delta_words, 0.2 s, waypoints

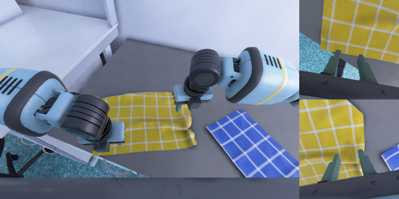R 132 428 266, -1 100 7, 100 1 8, 41. L -125 440 140, -1 100 8, 100 0 7, 40. Base. Head 0 54. Camera 1265, 0 81 58, 100 0 0

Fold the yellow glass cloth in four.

R left 21 up 3 away 30 cw 1 L right 24 near 1 tipnear 1 cw 1 B500500500
